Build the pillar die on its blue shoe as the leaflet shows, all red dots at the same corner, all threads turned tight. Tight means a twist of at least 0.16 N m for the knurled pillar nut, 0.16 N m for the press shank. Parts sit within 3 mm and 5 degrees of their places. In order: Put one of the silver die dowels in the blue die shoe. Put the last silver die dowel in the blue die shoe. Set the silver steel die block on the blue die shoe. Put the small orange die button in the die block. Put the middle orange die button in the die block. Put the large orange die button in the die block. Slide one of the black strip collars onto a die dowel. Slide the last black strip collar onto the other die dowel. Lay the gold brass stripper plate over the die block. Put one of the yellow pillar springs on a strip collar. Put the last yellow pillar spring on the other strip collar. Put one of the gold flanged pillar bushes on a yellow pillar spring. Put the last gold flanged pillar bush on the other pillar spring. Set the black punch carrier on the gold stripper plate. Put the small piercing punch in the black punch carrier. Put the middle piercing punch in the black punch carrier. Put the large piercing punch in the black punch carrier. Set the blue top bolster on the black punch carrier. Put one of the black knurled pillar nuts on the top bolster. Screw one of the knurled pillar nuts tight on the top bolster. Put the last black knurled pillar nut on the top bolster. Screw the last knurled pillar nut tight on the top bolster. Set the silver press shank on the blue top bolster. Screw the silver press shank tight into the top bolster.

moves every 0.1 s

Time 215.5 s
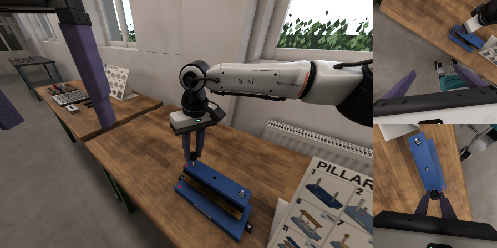C533 R504588332500600500410500457031e572517299 L453528292500600500600500503128e397482248

R500501500
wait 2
R501501501
R501503501
R501505501
R501506500
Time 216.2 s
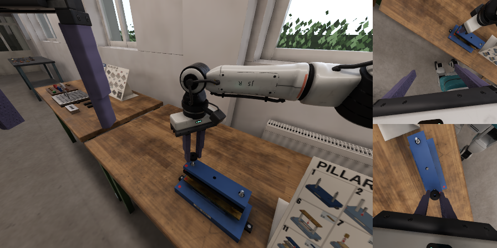C533 R505589333500600501410500457031e572518299 L453528292500600500600500503128e396482248

R501506500
R500506500
R500505500
R500505500
R500505500
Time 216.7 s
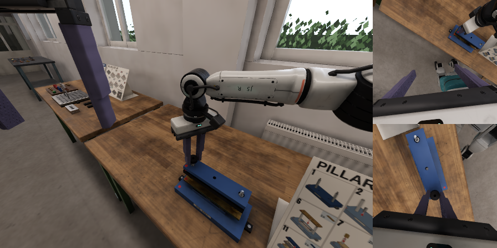C533 R505592333500600500410500457031e572520299 L453528292500600500600500503128e397482248

R500506500e500500500
R500506500e499499500
R500505500
hold
hold
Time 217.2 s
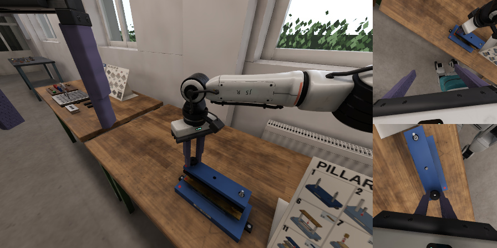C533 R505595333500600500410500457031e572520299 L453528292500600500600500503128e397482248

R501502501500524500500
R500502501500548500500
R500502501500557500500
R501502501500558500500e497492498
R501502501500558500500
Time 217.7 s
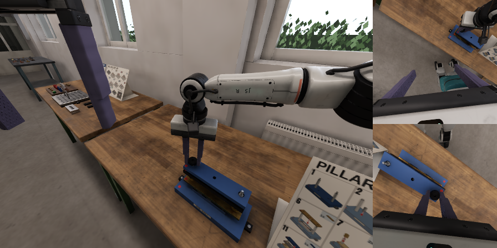C533 R505595333500600500406500533031e571517299 L453528292500600500600500503128e396482248

R501502501500558500500e497490497
R501502501500558501500
R501502501500558501500
R501502501500558500500e496489496
R501502501500558500500
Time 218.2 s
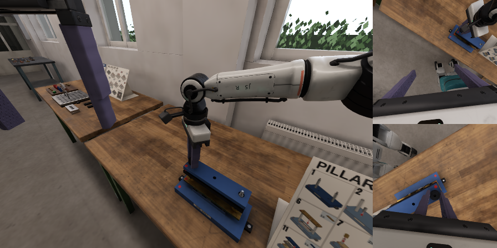C533 R505595333500600500474500597031e569512297 L453528292500600500600500503128e396482248

R501502500500558500500
R501502500500558500500
R501502500500558500500e492487495
R501503500500558499500
R501503500500558500500
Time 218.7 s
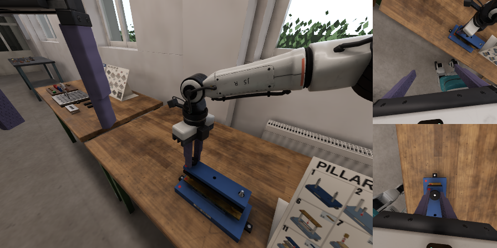C533 R504595333500600500573500568031e566506295 L453528292500600500600500503128e396482248

R501503500500557500500
R501503500499557500500e488487493
R501502500499558500500e491491495
R501502500500558500500e495497499
R501502500500557500500e499500500
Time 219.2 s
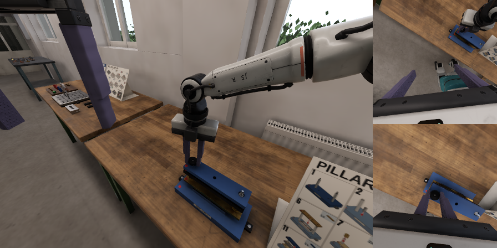C533 R505595333500600500590501457031e562501292 L453528292500600500600500503128e397482248

R500502500500557500500e500503502
R500502500500558500500
R500502500499558500500e499500500
R500503500499554500510
R500503500500533500500
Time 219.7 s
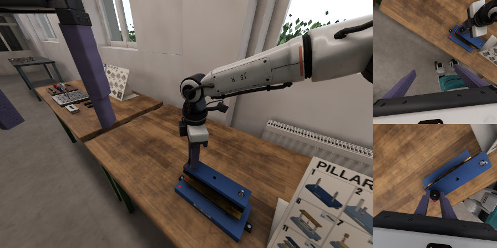C533 R505595333500600500506500400031e561500292 L453528292500600500600500503128e396482248

R500503500500512500500
hold
hold
hold
R500499500500495500500
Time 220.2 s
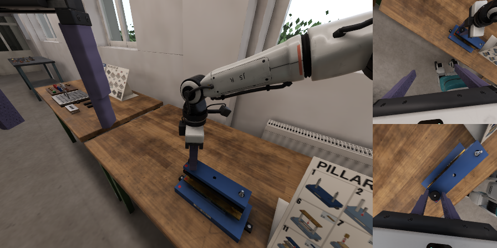C533 R505596333500600500496500400041e561500291 L453528292500600500600500503128e396482248

R500498500500476500500
R500498500500456500500
R500499500500446500500
R500500501500444500500
R500500500500444500500
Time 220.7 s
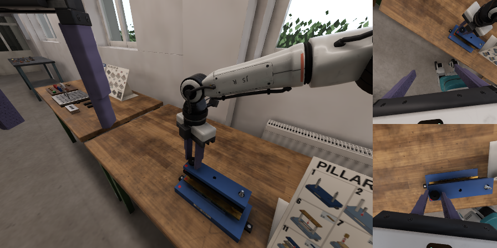C533 R505595333500600500567500425041e565505294 L453528292500600500600500503128e396482248

R500500500500444500500
R500500500500444500500
R500500500500444500500
R500500500500444500500
R500500500500444500500e504508503
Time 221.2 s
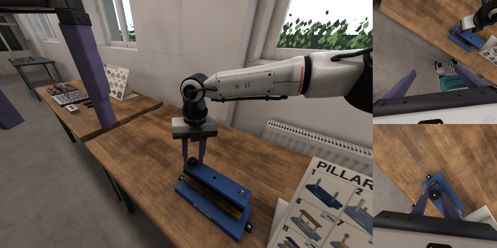C533 R505595333500600500599500511041e569512297 L453528292500600500600500503128e396482248

R500500500500445500500
R500500500500445500500
R500501500500444500500
R500501500500444500500
R499500500500444500500
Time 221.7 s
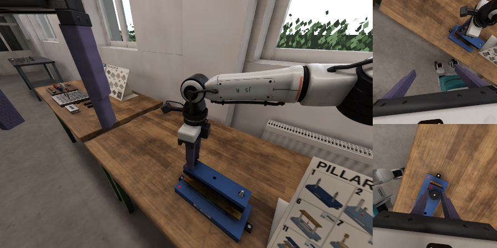C533 R505595333500600500530500595041e571517299 L453528292500600500600500503128e396482248

R500500500500444500500e501506502
R500500500500444500500
R500500500500444500500
R500500500500444500500
R500500500500444500500
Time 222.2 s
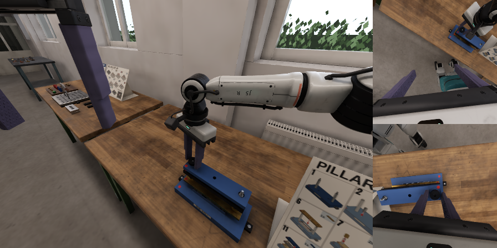C533 R505595333500600500439500580041e572521300 L453528292500600500600500503128e396482248

R500501499500444499500
R500500500500444499500e499504501
R499500500500444500500
R500500500500444500500
R501500500500444500500
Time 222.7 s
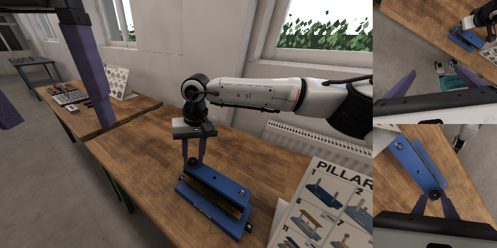C533 R505595333500600500403500476041e573525300 L453528292500600500600500503128e397482248

R500500500500448500460
R500501500500468499500
R500500500500489499500
hold
hold
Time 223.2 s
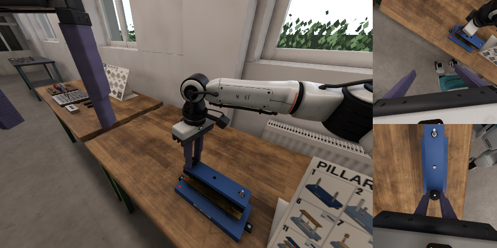C533 R505595333500600500427500432031e573527301 L453528292500600500600500503128e397482248

hold
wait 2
R500500501500523500500e499494499
R500500501500547500500
R500500501501555500500
R500500501501556500500
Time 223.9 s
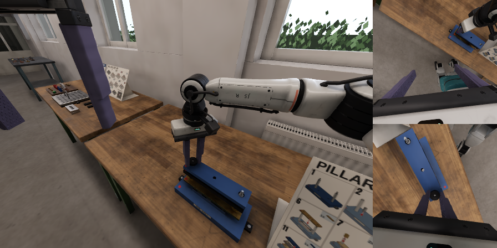C533 R505595333500600500402500480031e572525301 L453528292500600500600500503128e397482248

R501500501500556500500
R501500501500556500500e499492498
R501500501500556500500
R501500501500556500500
R501500501500556500500
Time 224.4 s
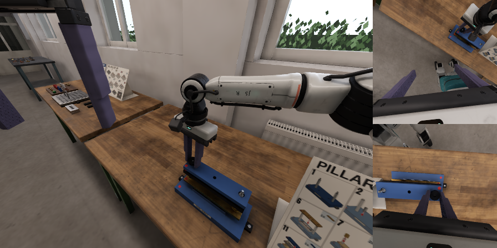C533 R505595333500600500435500576031e572521300 L453528292500600500600500503128e397482248

R501500501500556500500e498490498
R501500501500556500500
R501500501500556500500
R501500500500556500500
R501500500500556500500
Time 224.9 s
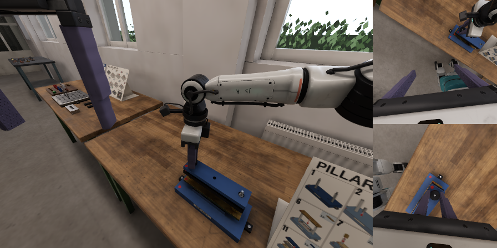C533 R505595333499600500533500594031e571517299 L453528292500600500600500503128e396482248

R501500500500556500500e496488496
R501500500500556500500
R501500500500556500500
R501500500500556500500
R501500500500556500500
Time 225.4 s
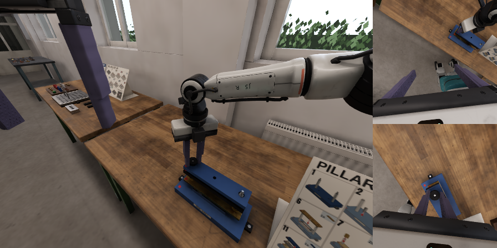C533 R505595333500600500596500528031e569511297 L453528292500600500600500503128e397482248

R501500500500556500500
R501500500500556500500e492487495
R500500500500556500500
R500500500500556500500
R500500500500556500500
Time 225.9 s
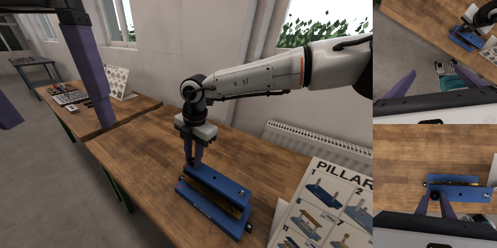C533 R505595333500600500571500430031e565505294 L453528292500600500600500503128e397482248

R500500500500556500500
R500500500500552500510
R500500500500532500500
R500500500500511500500
hold
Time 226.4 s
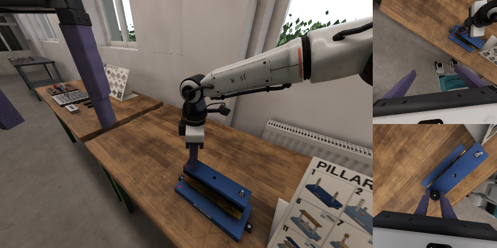C533 R505595333500600500498500400032e562501292 L453528292500600500600500503128e397482248

R500500500500500500500
hold
R500500500500496500500
R500500500500476500500
R500500500500456500500
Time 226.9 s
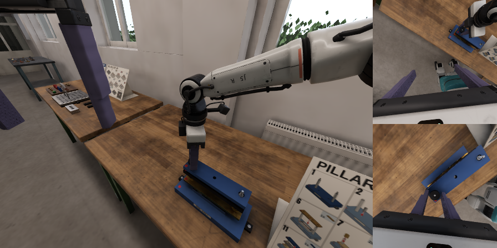C533 R505595333500600500513500401041e563502293 L453528292500600500600500503128e397482248

R500500500500446500500e509510505
R500500500500444500500
R500500500500444500500
R500500500500444500500
R500501500500444500500
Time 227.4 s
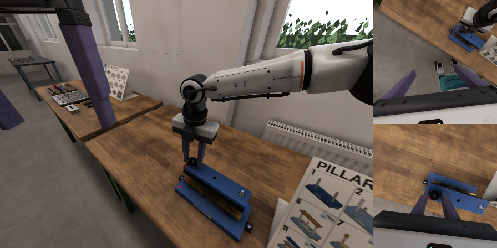C533 R505595333500600500587500451041e567508296 L453528292500600500600500503128e396482248

R500501500500444500500e505510504
R500500500500444500500
R500500500500444500500
R500500500500444500500
R500500500500445500500
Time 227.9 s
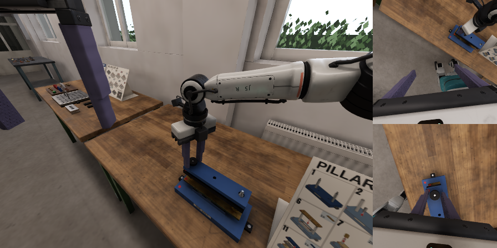C533 R505595333500600500579500561041e570514298 L453528292500600500600500503128e396482248

R500500500500444500500e502506502
R500500500500444500500
R500500500500444500500
R500501500500444500500
R500500500500444500500
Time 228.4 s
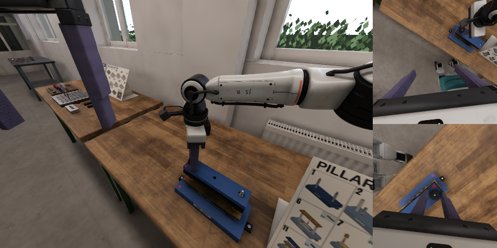C533 R505595333500600500486500599041e572519299 L453528292500600500600500503128e396482248

R500500500500444500500
R500500500500444499500
R500500500500444499500e500504501
R500500500500444500500
R500500500500445500500
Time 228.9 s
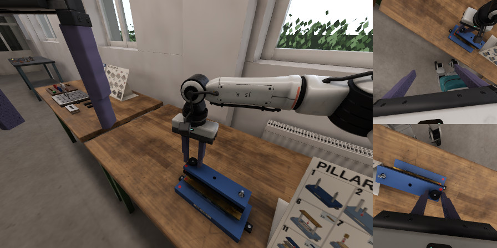C533 R505595333500600500407500536041e573523300 L453528292500600500600500503128e397482248

R500501500500445500500
R500500500500444500500
R500500500500444500500
R500500500500448499460e499501500
R500500500500467499500
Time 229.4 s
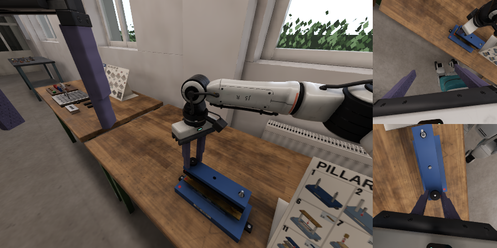C533 R505596333500600500416499446041e573526301 L453528292500600500600500503128e396482248

R500500500500488500500
hold
hold
hold
hold
hold
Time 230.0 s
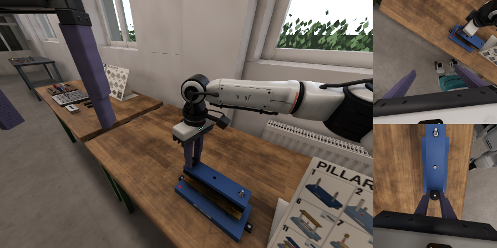C533 R505596333500600500428500431031e573526301 L453528292500600500600500503128e397482248

R500500501500524500500
R500500501500547500500
R500500501500556500500
R501500501500557500500
R501500501500557500500e499491498
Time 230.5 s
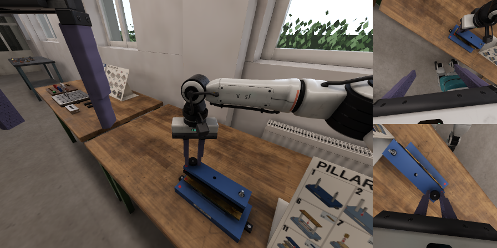C533 R505596333500600500401500511031e573525301 L453528292500600500600500503128e397482248

R501500501500557500500
R501500501500557500500
R501500501500556500500
R501500501500556500500
R501500501500557500500
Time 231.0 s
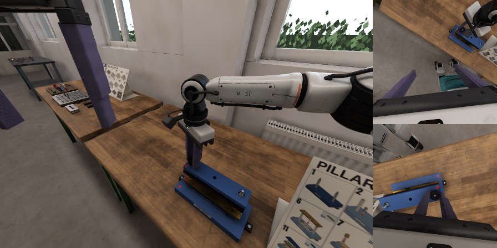C533 R505595333500600500451500587031e572521300 L453528292500600500600500503128e397482248

R501500501500557500500e497490498
R501500501500557500500
R501500500500557500500
R501500500500557500500
R501500500500557500500e496489497
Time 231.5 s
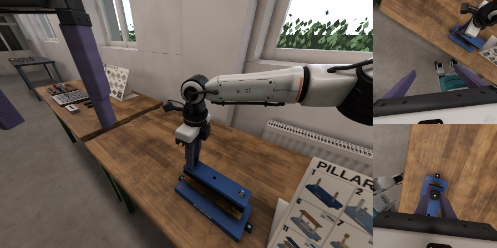C533 R505596333500600500561500579031e571517298 L453528292500600500600500503128e397482248

R501500500500557500500
R501500500500556500500
R501500500499556500500
R501500500500557500500e493488496
R501500500500557500500
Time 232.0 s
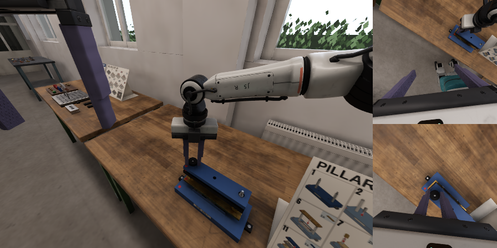C533 R505596333500600500600500496031e568511297 L453528292500600500600500503128e397482248

R501500500500556500500
R500500500500556500500
R500500500500556500500
R500500500500556500500e491486493
R500500500500556500500
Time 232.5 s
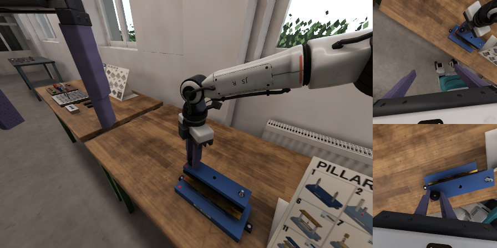C533 R505596333500600500536500407031e565504294 L453528292500600500600500503128e397482248

R500500500500552500510
R500500500500533500500
hold
hold
R500500500500496500500
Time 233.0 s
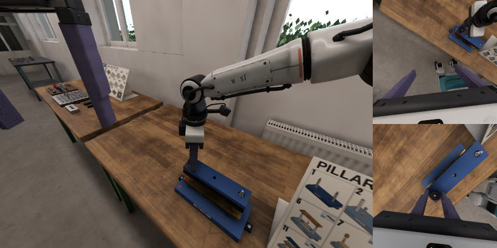C533 R505596333500600500497500400041e562501292 L453528292500600500600500503128e397482248

R500500500500476500500
R500500500500455500500
R500500500500446500500
R500500500500444500500
R500500500500444500500
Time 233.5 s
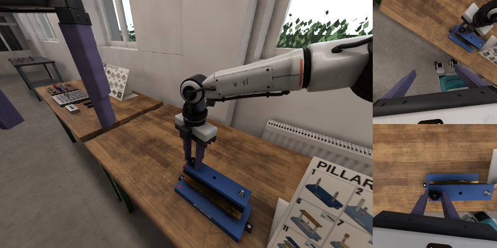C533 R505596333500600500575500434041e566506295 L453528292500600500600500503128e397482248

R500500500500444500500
R500500500500444500500e505508503
R500500500500445500500
R500500500500444500500
R500501500500444500500
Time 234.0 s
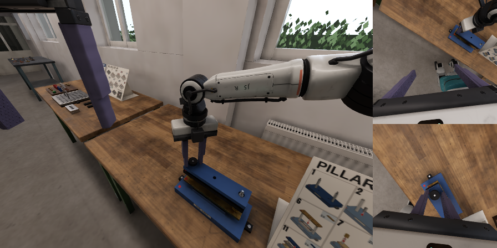C533 R505596333500600500595500532041e569512297 L453528292500600500600500503128e397482248

R500500500500444500500
R500500500500444500500
R500500500500444500500e504507502
R500500500500444500500
R500500500500444500500
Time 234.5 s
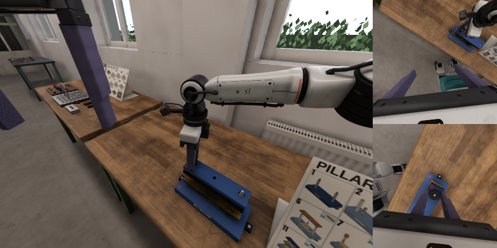C533 R505596333500600500518500598041e571517299 L453528292500600500600500503128e396482248

R500501500500444500500
R500500500500445500500
R500500500500445500500e501504501
R500500500500444500500
R500500500500444499500
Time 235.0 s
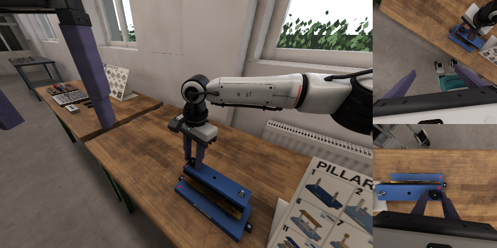C533 R505596333500600500424500564041e572521300 L453528292500600500600500503128e396482248

R500500500500444499500
R500500500500444500500
R500501500499444500500
R500500500500444499500
R499500500500444500500e499503501
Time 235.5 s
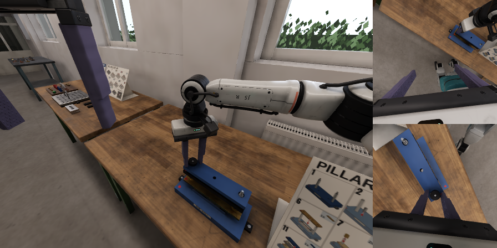C533 R505596333500600500406500465041e573526301 L453528292500600500600500503128e396482248

R500500500500448500460
R500500500500468500500
R500500500500488500500
hold
hold
hold
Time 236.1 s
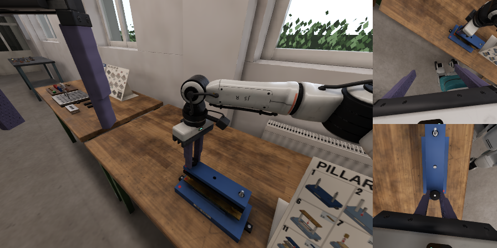C533 R505596333500600500427500431031e573527301 L453528292500600500600500503128e396482248

hold
hold
R501500500500524500500
R501500500500547500500
R501500500500555500500
R501500500500556500500e500492498
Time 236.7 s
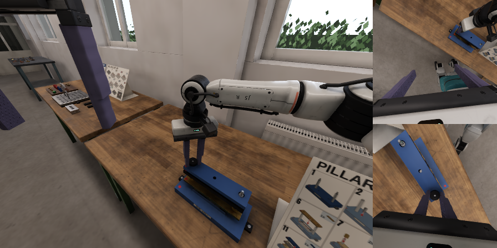C533 R505596333500600500401500490031e573526301 L453528292500600500600500503128e397482248

R501500500500557500500
R501500500500557500500
R501500500500556500500
R501500500500556500500
R501500500500556500500e498491498
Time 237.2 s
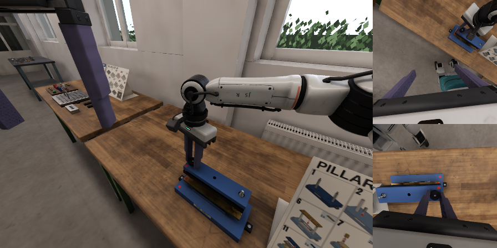C533 R505596333500600500443500582031e572522300 L453528292500600500600500503128e397482248

R501500500500556500500
R501500500500557500500
R501500500500557500500
R501500500500556500500e496490498
R501500500500556500500
